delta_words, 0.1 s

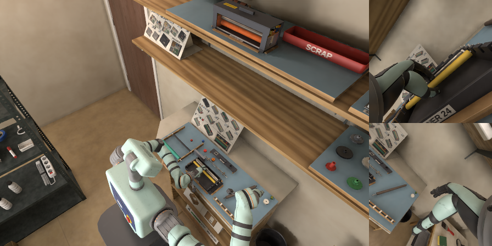R 276 1032 445, 0 100 0, 78 0 63, 81, tips 13 -10 103, 18 89 104, 3 90 105. L 89 1372 794, 46 80 39, -58 60 -55, 21, tips 12 -22 104, 18 -56 105, 3 -56 105. Base. Camera 1418, -2 74 67, 100 3 0

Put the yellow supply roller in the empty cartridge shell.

R down 1 tipaway 0t500500500 L right 0 open 1t500500500i500500500m500499500 B500500500
